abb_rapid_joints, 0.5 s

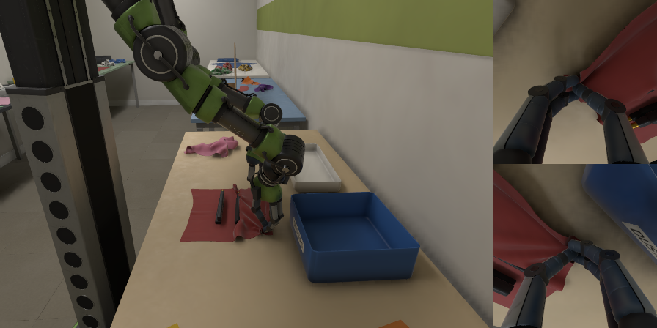R joints -12 28 28 27 -84 33, 493 -82 24, 5 1 -100, 85 -52 4, 0, tips 0 -4 144, 12 -1 145, -12 3 146. L joints -2 7 60 33 -87 52, 436 151 25, 5 1 -100, -52 -85 -4, 0, tips 0 5 144, 12 -3 146, -12 3 144. Torso joints 827. Base. Camera 567 -796 524, -17 90 -40, 98 18 0
T_ROB_R: MoveAbsJ [-12.2,27.9,27.7,26.5,-84.2,33.4], vmax, fine, tool0;
T_ROB_R: g_MoveTo 0.0;
T_ROB_R: Set_thumb [0.0,-4.1,143.7];
T_ROB_R: Set_index [11.5,-1.4,144.5];
T_ROB_R: Set_middle [-11.5,2.9,146.0];
T_ROB_L: MoveAbsJ [-1.9,6.6,60.0,33.3,-86.7,51.5], vmax, fine, tool0;
T_ROB_L: g_MoveTo 0.0;
T_ROB_L: Set_thumb [0.0,4.8,144.0];
T_ROB_L: Set_index [11.5,-2.8,146.5];
T_ROB_L: Set_middle [-11.5,2.6,144.0];
Set_torso [827.3];
Set_base [0.0,0.0,0.0];

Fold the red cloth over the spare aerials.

T_ROB_R: MoveAbsJ [-12.3,21.6,41.2,26.2,-89.3,36.2], vmax, fine, tool0;
T_ROB_R: Set_thumb [0.0,20.0,128.1];
T_ROB_R: Set_index [11.5,-17.2,134.2];
T_ROB_R: Set_middle [-11.5,-17.6,134.4];
T_ROB_L: MoveAbsJ [-2.3,4.1,65.6,33.0,-88.1,53.1], vmax, fine, tool0;
T_ROB_L: Set_thumb [0.0,-20.0,128.2];
T_ROB_L: Set_index [11.5,19.3,134.3];
T_ROB_L: Set_middle [-11.5,18.7,133.7];
